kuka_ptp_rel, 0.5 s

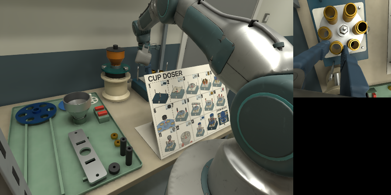R joints 15 67 46 -14 70 -74, 733 -244 123, -11 -21 -97, -90 43 0, 35. Torso joints 255. Base. Camera 1 275 483, 70 -50 -50, -54 -84 8

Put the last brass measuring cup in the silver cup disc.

PTP_REL {A1 -0.08, A2 0.08, A3 0.52, A4 -0.04, A5 -0.55, A6 0.23}
GRIP(24.9)
